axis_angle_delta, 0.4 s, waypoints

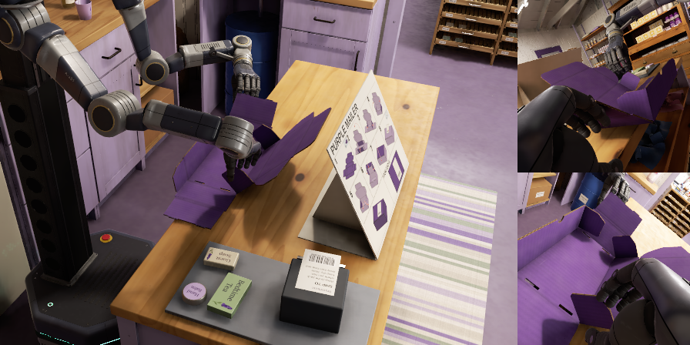R 587 -154 995, -11 11 -99, -12 99 12, 34, tips 15 22 125, 21 71 126, 4 71 125, -12 72 121, -28 74 109. L 457 220 962, 13 -65 -75, -49 62 -62, 42, tips 15 -18 124, 21 -75 126, 4 -75 125, -12 -76 122, -27 -78 109. Base. Camera 983 -1215 1810, -24 77 -59, 94 33 4

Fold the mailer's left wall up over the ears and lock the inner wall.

right position: -0.1 0.3 0.0; gripper: 3.4; thumb: 0.0 0.0 0.0; index: 0.0 0.0 0.0; middle: 0.0 0.0 0.0; ring: 0.0 0.0 0.0; little: 0.0 0.0 -0.1
left position: 0.0 0.0 0.0; gripper: 4.2; thumb: 0.0 0.0 0.0; index: 0.0 0.0 -0.1; middle: 0.0 0.0 0.0; ring: 0.0 0.0 0.0; little: 0.0 -0.1 0.0
base: 0.0 0.0 0.0
